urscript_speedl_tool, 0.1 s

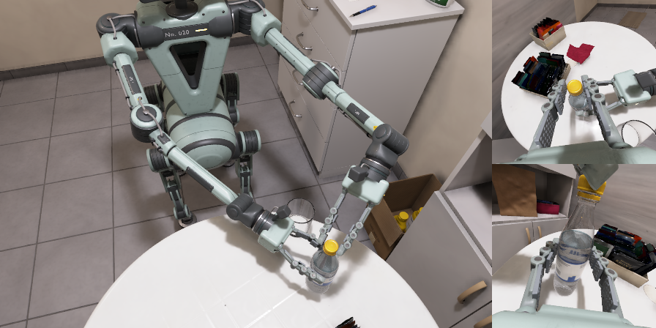R 177 827 352, 81 17 -56, -57 0 -82, 57. L 181 713 357, -48 57 -66, -81 0 59, 32. Camera 1659, -1 78 62, 100 1 0

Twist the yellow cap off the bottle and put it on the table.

speedl(in_tool([0.000, -0.001, 0.000, 0.00, 0.00, 0.00]), a=5) # right
rq_move(137) # right
speedl(in_tool([0.001, -0.002, -0.008, 0.00, 0.00, 0.00]), a=5) # left
rq_move(255) # left
